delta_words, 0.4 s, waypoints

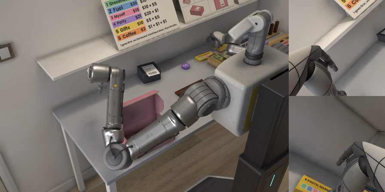R 405 1079 1834, -27 89 37, -40 -45 80, 43, tips 12 10 134, 17 92 135, 7 47 80, -11 43 72. L -243 900 1188, -8 97 22, 35 23 -91, 34, tips 13 -16 134, 16 -85 135, 7 -47 80, -11 -43 71. Base. Camera 1198, -2 63 77, 100 3 0

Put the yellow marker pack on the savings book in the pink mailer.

R left 21 down 61 away 34 tipnear 16 tipright 11 open 1t500500500i500499500m500500500r500500500 L left 1 down 1 away 1 tipaway 0 open 1t499500500i500500500m500501500r500500500 B500500500
